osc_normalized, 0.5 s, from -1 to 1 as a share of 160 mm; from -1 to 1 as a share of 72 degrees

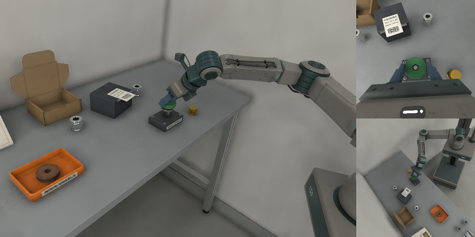R 659 -269 95, 54 -24 -80, -42 -91 -1, 57. Camera 484 561 575, 13 -83 -54, -97 -23 12

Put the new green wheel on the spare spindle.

[-0.001, 0.000, -0.071, 0.000, 0.000, 0.000, 0.15]
